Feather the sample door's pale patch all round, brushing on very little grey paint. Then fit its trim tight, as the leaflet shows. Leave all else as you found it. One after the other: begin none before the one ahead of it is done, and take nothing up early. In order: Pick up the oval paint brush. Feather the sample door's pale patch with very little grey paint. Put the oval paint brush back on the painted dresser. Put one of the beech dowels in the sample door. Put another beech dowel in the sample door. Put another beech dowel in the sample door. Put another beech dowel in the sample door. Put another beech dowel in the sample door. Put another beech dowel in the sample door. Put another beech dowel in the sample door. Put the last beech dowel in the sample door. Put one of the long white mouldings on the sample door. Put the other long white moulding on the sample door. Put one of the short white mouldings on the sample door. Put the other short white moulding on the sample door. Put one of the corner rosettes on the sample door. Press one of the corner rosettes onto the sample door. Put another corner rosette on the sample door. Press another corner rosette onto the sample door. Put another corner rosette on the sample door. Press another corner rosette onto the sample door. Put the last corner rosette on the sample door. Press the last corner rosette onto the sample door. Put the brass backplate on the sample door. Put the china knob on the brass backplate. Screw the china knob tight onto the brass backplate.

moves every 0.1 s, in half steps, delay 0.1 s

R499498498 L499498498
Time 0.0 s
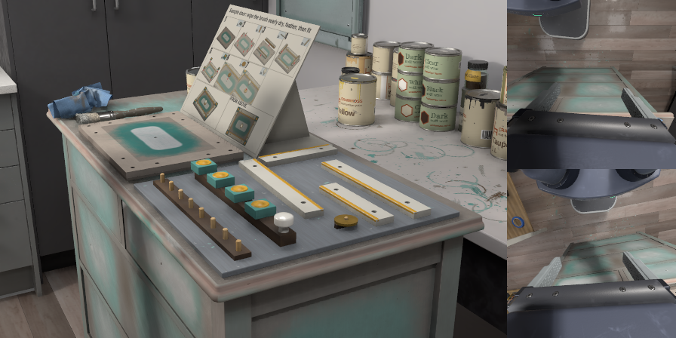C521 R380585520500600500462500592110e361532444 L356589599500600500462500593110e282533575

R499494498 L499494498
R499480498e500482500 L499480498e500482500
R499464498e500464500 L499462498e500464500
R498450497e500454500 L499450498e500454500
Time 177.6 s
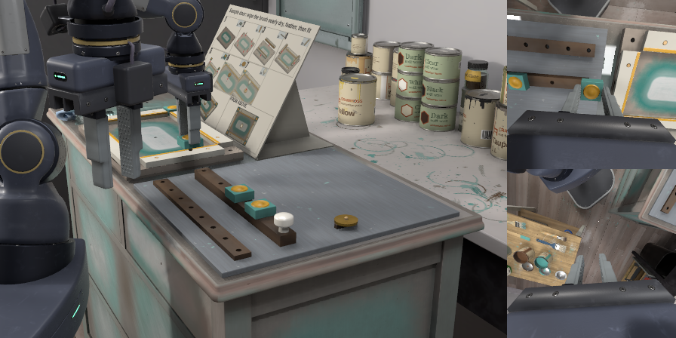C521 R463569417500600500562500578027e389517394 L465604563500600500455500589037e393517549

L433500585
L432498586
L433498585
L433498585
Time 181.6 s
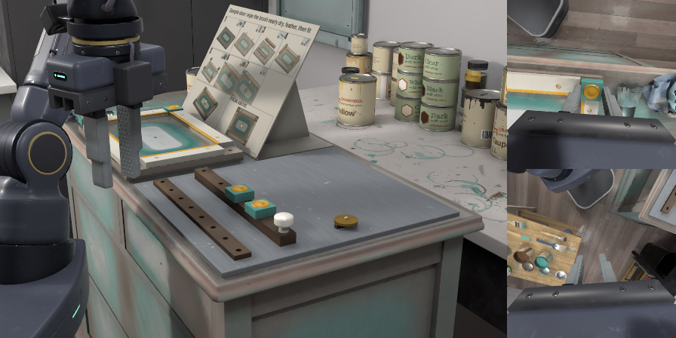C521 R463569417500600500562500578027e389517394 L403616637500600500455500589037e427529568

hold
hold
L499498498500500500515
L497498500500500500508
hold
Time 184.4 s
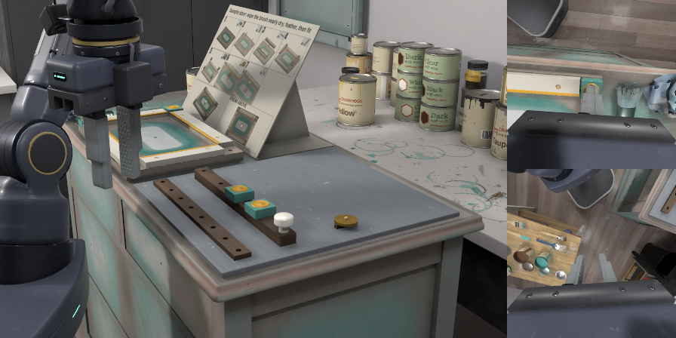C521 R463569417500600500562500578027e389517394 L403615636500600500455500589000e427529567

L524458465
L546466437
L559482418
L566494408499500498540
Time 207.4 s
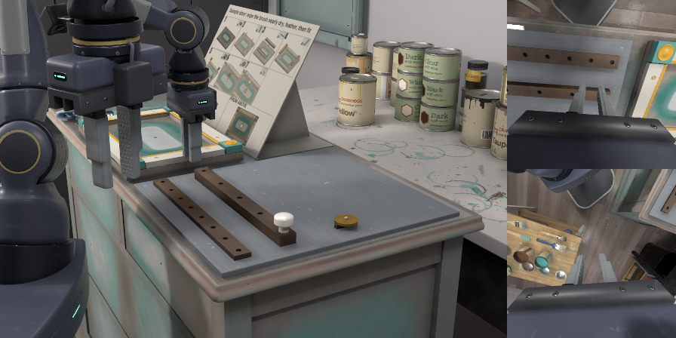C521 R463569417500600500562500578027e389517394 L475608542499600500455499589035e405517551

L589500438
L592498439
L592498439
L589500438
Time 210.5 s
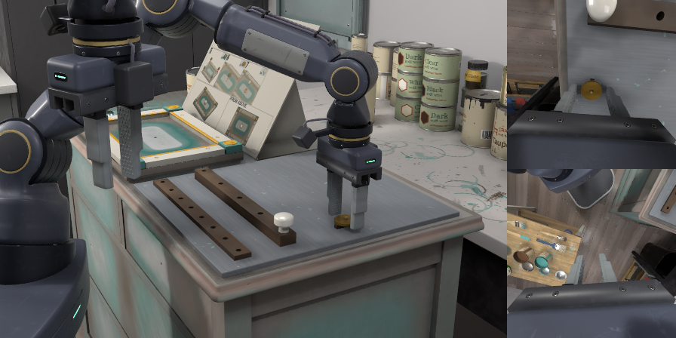C521 R463569416500600500562500578027e388517394 L534621503500600500455500589052e465538532

L500498500502502499460
L498498501502502499460
L498498501500500500460
hold
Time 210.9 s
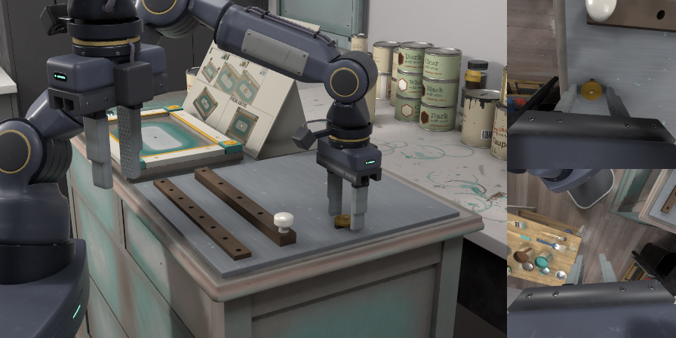C521 R463569416500600500562500578027e388517394 L534621503500600501455500590052e465538532

L497498500500500500460
L497498500500500500462
L497496500
L498484501
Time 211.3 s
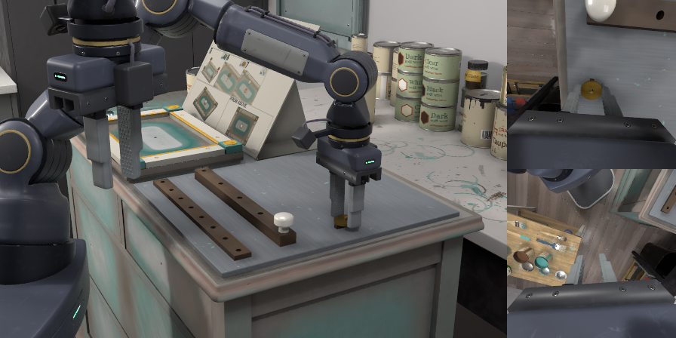C521 R463569416500600500562500578027e388517394 L534621503500600500455500589037e465538532

L497466502
L488446511
L476438528
L457456553
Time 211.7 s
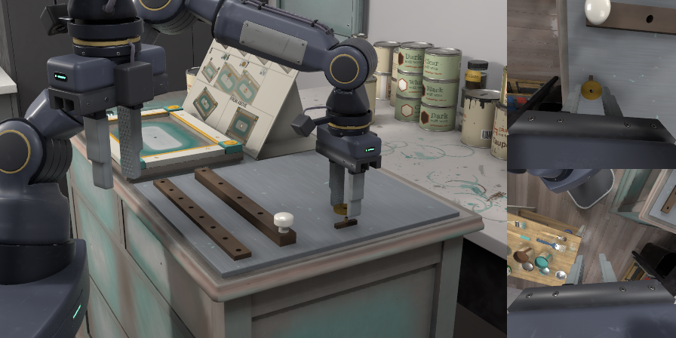C521 R463569416500600500562500578027e388517394 L533613505500600500455500589037e461534533

L440478578
L433494588
L431498589
L431498589
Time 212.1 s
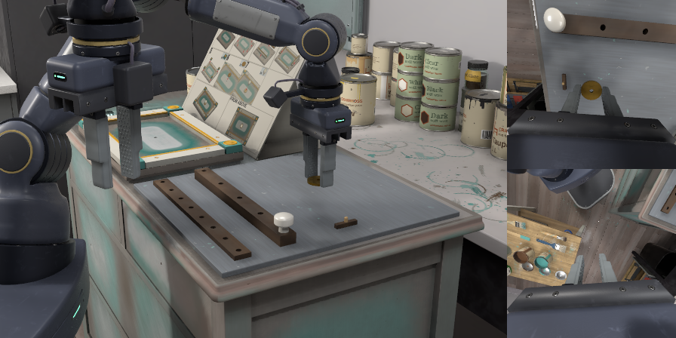C521 R463569417500600500562500578027e388517394 L521609521500600500455500589037e447526544

L433498588
L430498590
L430498588
L430498588
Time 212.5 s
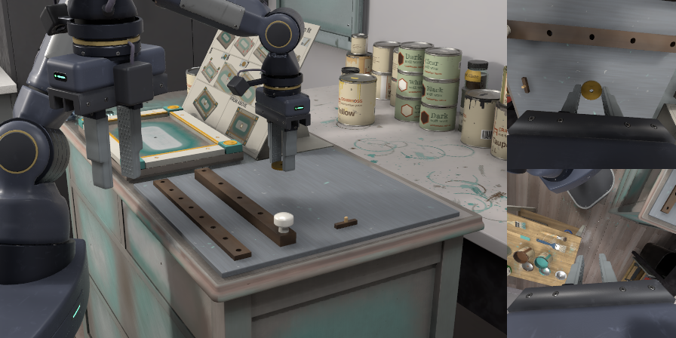C521 R463569417500600500562500578027e388517394 L506609539500600500455500589037e432522550

L432498586
L433498588
L433498588
L431498589
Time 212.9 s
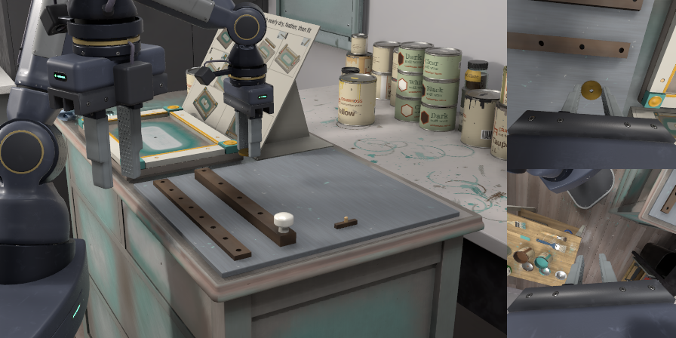C521 R463569417500600500562500578027e389517394 L492609558500600500455500589037e419519552

L430498588
L432498586
L431498589
L432498586
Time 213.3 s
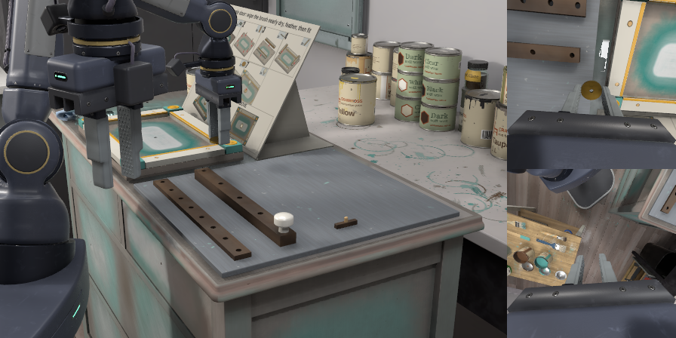C521 R463569417500600500562500578027e389517394 L478609577500600500455500589037e410518552

L431498589
L431498589
L430498588
L428498589
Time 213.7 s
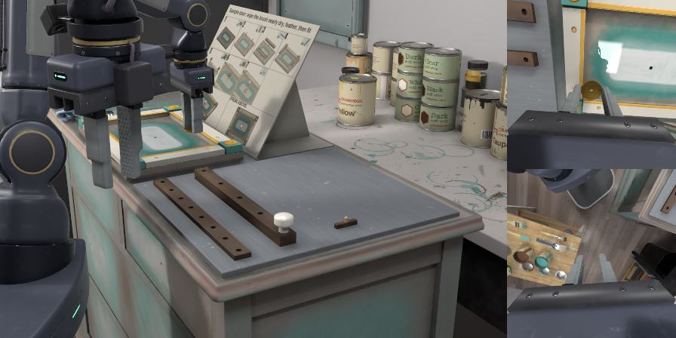C521 R463569417500600500562500578027e389517394 L464609595500600500455500589037e408517551

L433500585
L442508577
L452516560
L471524535
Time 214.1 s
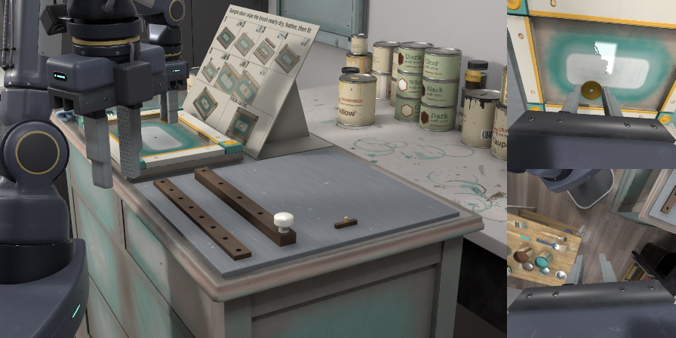C521 R463569417500600500562500578027e389517394 L451610612500600500455500589037e412518553

L488524514500498500500
L496516501
hold
hold
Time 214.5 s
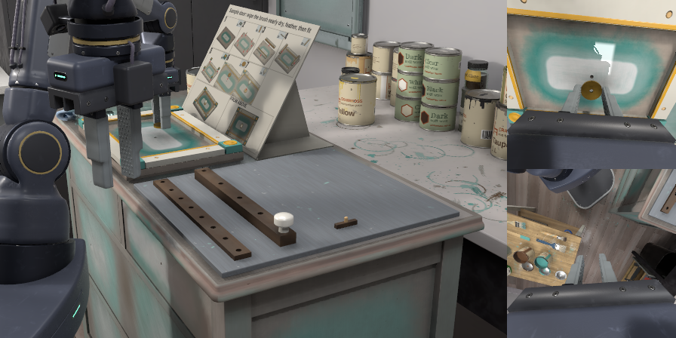C521 R463569417500600500562500578027e389517394 L448614615500600500454500589037e414519555

L499498498
hold
hold
L499498498
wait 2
L486510491
L472520486
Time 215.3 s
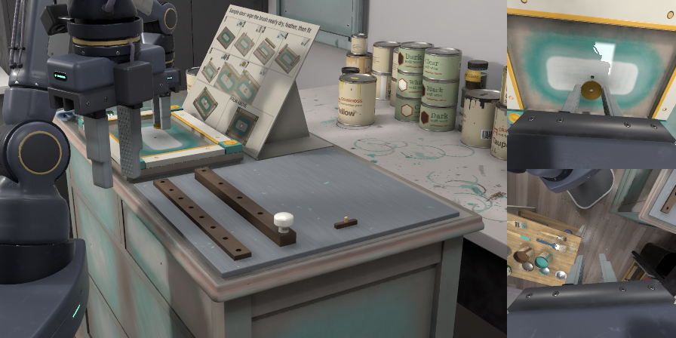C521 R463569417500600500562500578027e389517394 L448614615500600500454500589037e414519554

L477520489
L489514495501500502500
L496512498
L499510498
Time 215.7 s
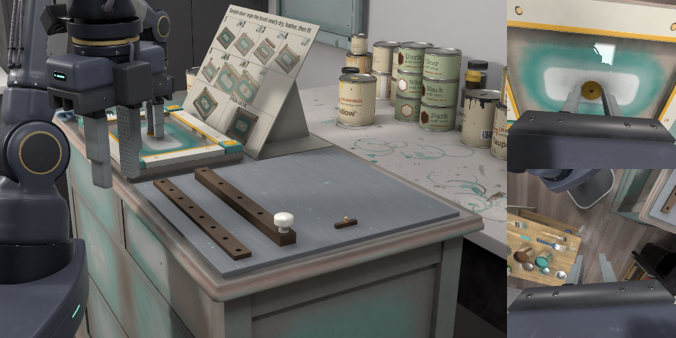C521 R463569417500600500562500578027e389517394 L445619613499600500454500589037e414519554

L499506498
hold
hold
L499500498500500500514
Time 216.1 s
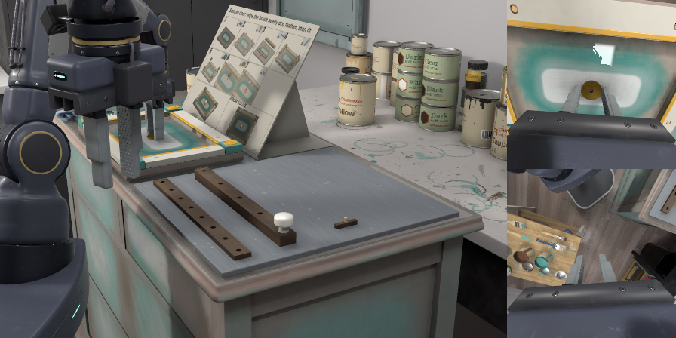C521 R463569417500600500562500578027e389517394 L445620613499600500454500589037e414519554

L499500498500500500509
hold
hold
hold
hold
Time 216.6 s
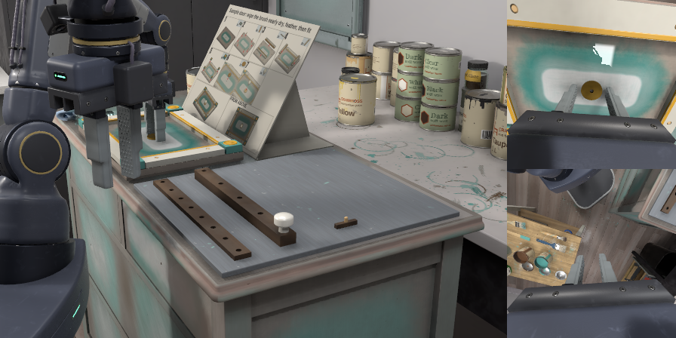C521 R463569417500600500562500578027e389517394 L445620613499600500454500589046e414519555

L497486500
L497464500
L505446486
L517436463502496499500
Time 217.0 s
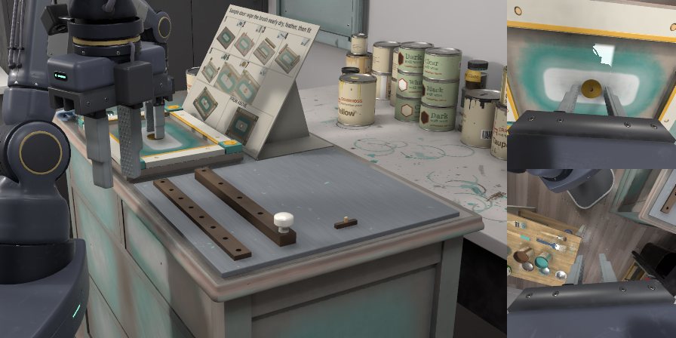C521 R463569417500600500562500578027e389517394 L445615613499600500454500589046e411518552

L529450437500494500500
L540474415500492500500
L549492400499490498500
L551498396499490498500
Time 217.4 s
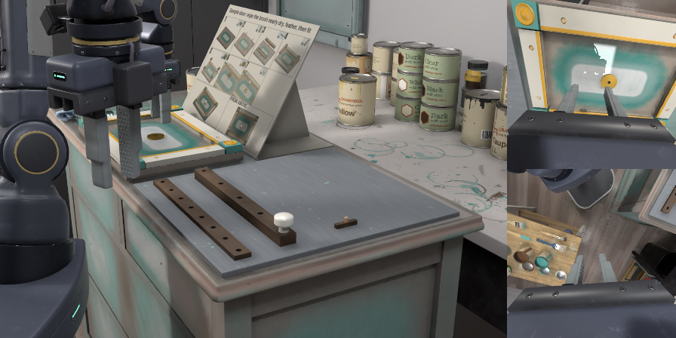C521 R463569417500600500562500578027e389517394 L452607599500600501450499587046e401516547

L551500399498490501500
L551498399498490501500
L551498399499488498500
L549498398499490498500
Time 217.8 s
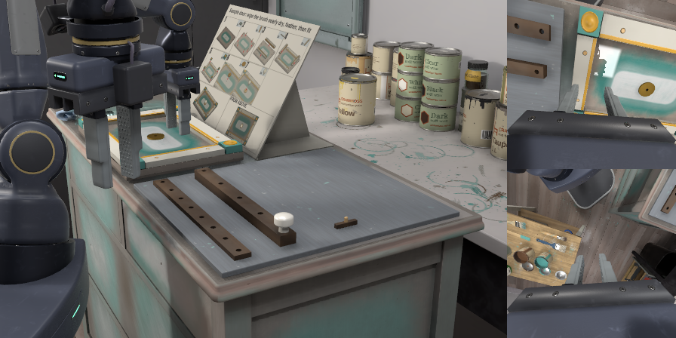C521 R463569417500600500562500578027e389517394 L463607578499600501444499583046e399516547

L549498398499490498500
L549498398499490498500
L549500400500490500500
L549500398498490501500
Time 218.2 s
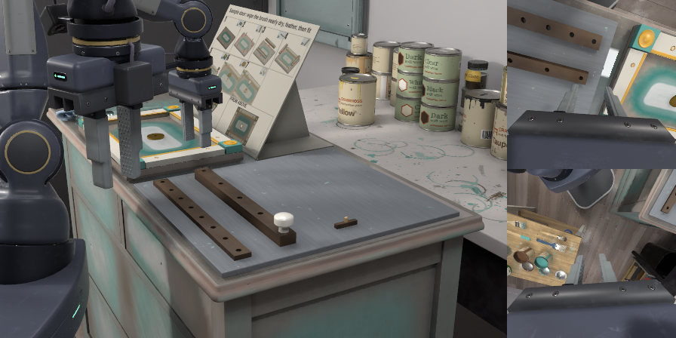C521 R463569417500600500562500578027e389517394 L474607556500600501438499578046e404517550

L551498396497488500500
L549498398499488498500
L549498400499490498500
L551498399499490498500
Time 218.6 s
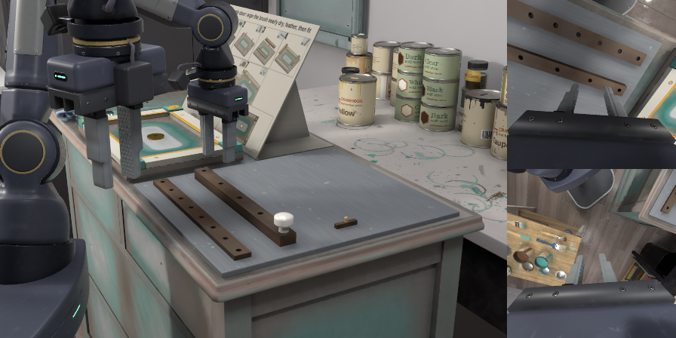C521 R463569417500600500562500578027e389517394 L485607535499600501432499573046e417518552

L551498399499490498500
L549498400499490498500
L549498398499490498500e584520479
L547498402499490498500
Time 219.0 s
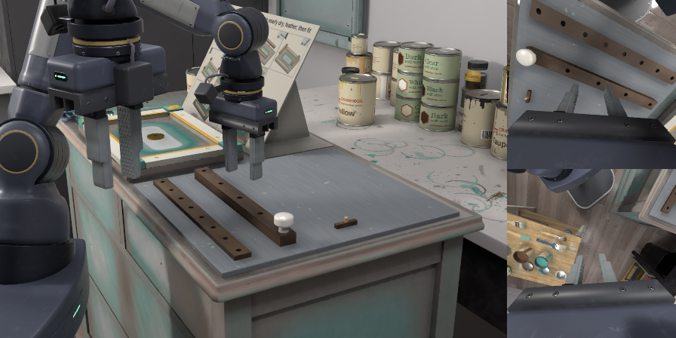C521 R463569417500600500562500578027e389517394 L496606514500600501427499568046e434522548

L545498406499490498500
L541498416500490500500
L532498432500492500500
L522498455499494498500
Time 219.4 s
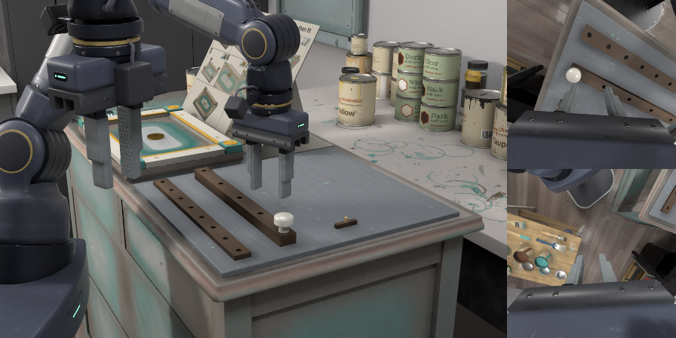C521 R463569416500600500562500578027e388517394 L506606495499600501422499562046e448526540

L513498473
hold
L499500498
hold
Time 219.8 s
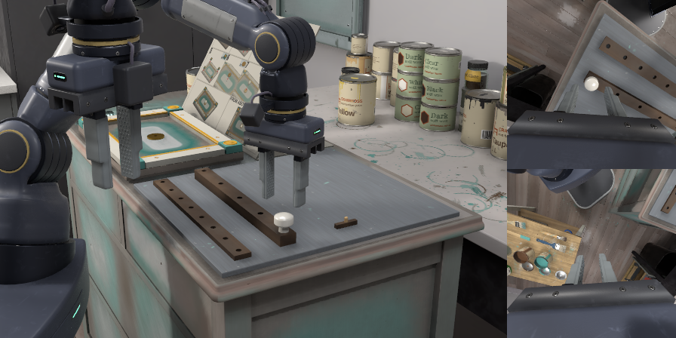C521 R463569416500600500562500578027e388517394 L509606490500600500421500561046e450527538

hold
hold
hold
L497498502
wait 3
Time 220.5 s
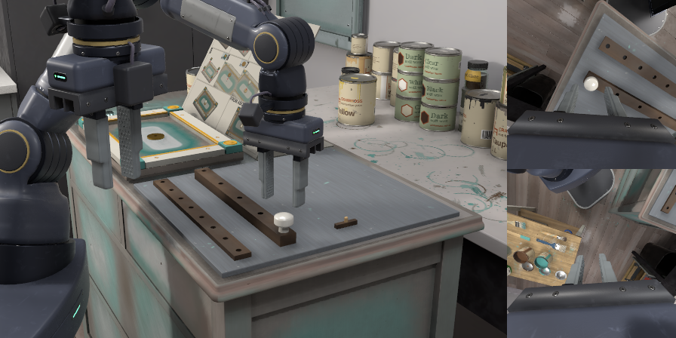C521 R463569416500600500562500578027e388517394 L509606490500600500421500561046e450527538

L500514503
L500528503
L500538503
L498538501
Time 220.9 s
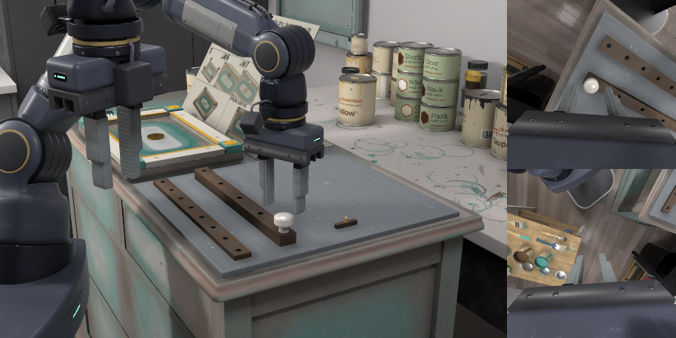C521 R463569416500600500562500578027e388517394 L509611490500600500421500561046e451528538

L498530501498500501500
L497516500
L497506500500500500500
hold
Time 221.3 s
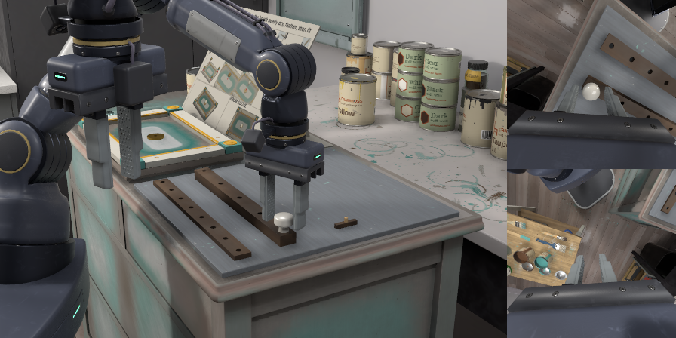C521 R463569417500600500562500578027e388517394 L509616490500600500421500561046e453529538

hold
L498498501500500500460
L498498501500500500460
L498498501500500500460
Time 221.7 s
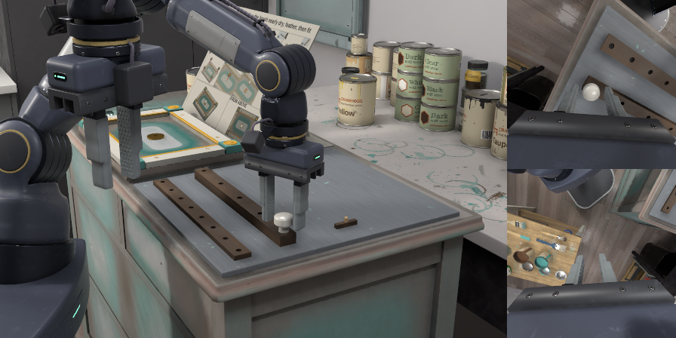C521 R463569416500600500562500578027e388517394 L509616490500600500421500561037e453529537

L497500500500500500463
hold
hold
L498498501
L498488501
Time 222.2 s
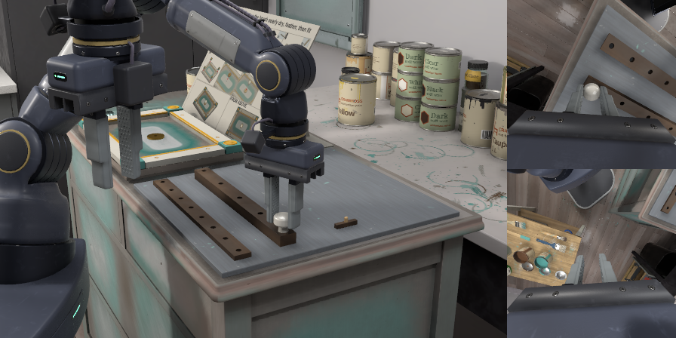C521 R463569416500600500562500578027e388517394 L509616490500600500421500561028e453529537

L498476501
L495460504
L491452511500498500500
L482454530500486500500
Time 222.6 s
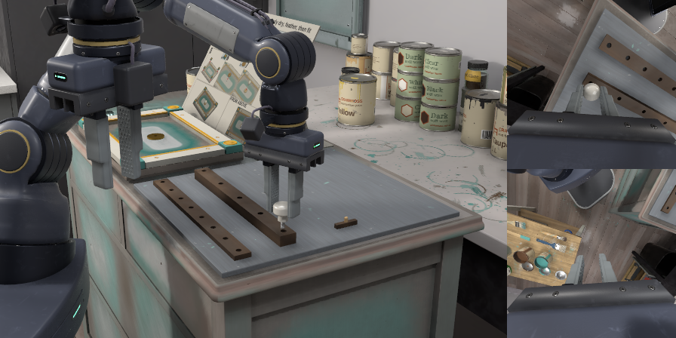C521 R463569416500600500562500578027e388517394 L508609491500600500420500561028e450527538

L472466547500472500500
L466482562500462500500
L462492567500460500500
L461498565500462500500
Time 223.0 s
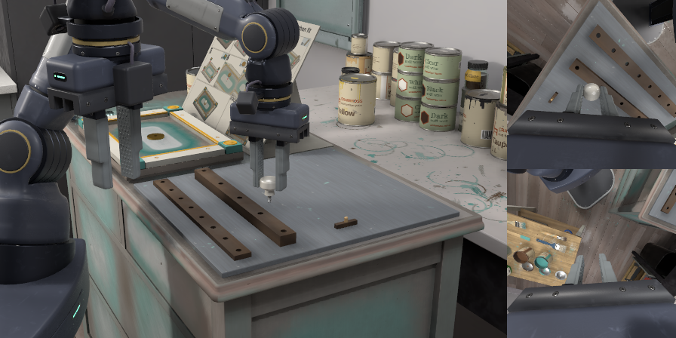C521 R463569417500600500562500578027e388517394 L502604503500600500408500540028e439522544

L464498566500460500500
L462498567500460500500
L462498567500460500500
L462498564500462500500
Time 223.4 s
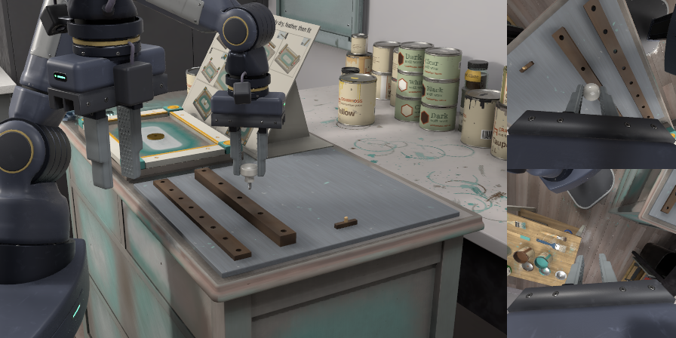C521 R463569417500600500562500578027e388517394 L494604517500600499401500511028e427519548

L462500564501462502500
L462500564501462502500
L462498567500460500500
L462498567500460500500
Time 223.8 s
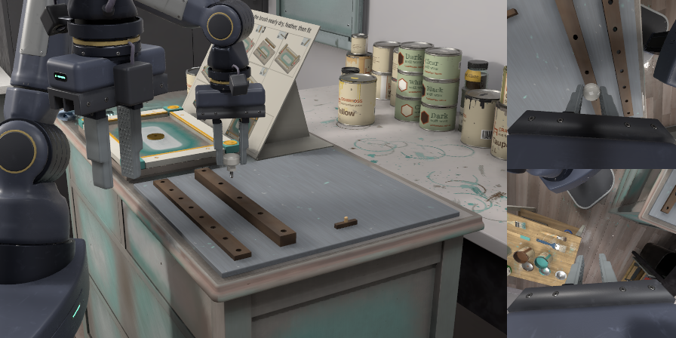C521 R463569417500600500562500578027e389517394 L487604530500600499401500483028e416518551

L465498560500464500500
L477498536500478500500
L491498514
L497498502503498500500
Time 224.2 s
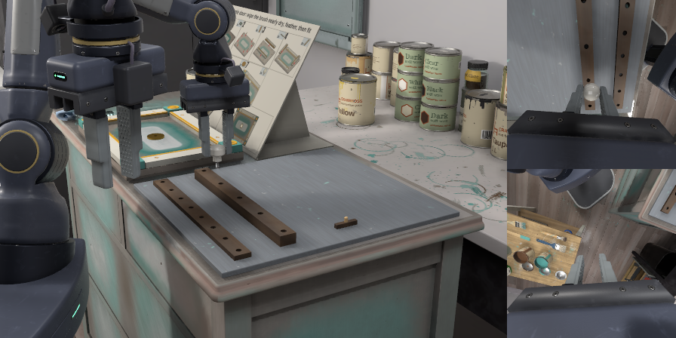C521 R463569417500600500562500578027e389517394 L482604539500600499406500466028e409517551

hold
hold
L484500526500484500500
L470500554500468500500
